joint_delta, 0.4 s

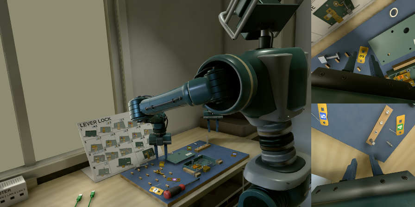R joints 49 50 -60 97 -115 89 88, 459 -280 111, 0 0 -100, 75 66 0, 35. L joints 73 22 -100 75 -102 70 12, 501 100 56, 0 -1 -100, -70 -71 1, 34. Torso joints 486. Base. Camera -350 806 550, 76 -62 -19, -64 -77 -7

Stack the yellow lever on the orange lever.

L488496494492485485503500 B500500500
